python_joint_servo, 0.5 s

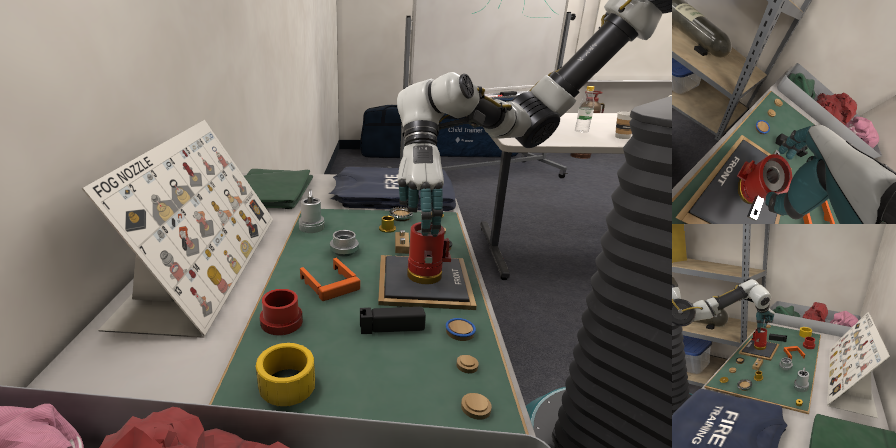R joints 16 29 97 56 -83 -38, 488 -307 144, 0 3 -100, 70 71 3, 56, tips 15 11 124, 24 82 126, 7 82 125, -10 40 62, -22 40 55. Torso joints 447. Base. Camera 1085 192 490, -55 -72 -42, -79 62 -2
arm.servo_j([0.286, 0.511, 1.692, 0.976, -1.450, -0.659])
arm.gripper.move(0.056)
arm.move_thumb(0.015, 0.011, 0.124)
arm.move_index(0.024, 0.082, 0.126)
arm.move_middle(0.007, 0.082, 0.125)
arm.move_ring(-0.010, 0.040, 0.062)
arm.move_little(-0.022, 0.040, 0.055)
torso.move(0.447)
base.move(0.000, 0.000, 0.000)

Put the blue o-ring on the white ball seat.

arm.servo_j([0.300, 0.504, 1.710, 0.967, -1.473, -0.638])
arm.move_thumb(0.015, 0.012, 0.124)
arm.move_index(0.024, 0.083, 0.126)
arm.move_ring(-0.010, 0.040, 0.066)
arm.move_little(-0.021, 0.040, 0.060)
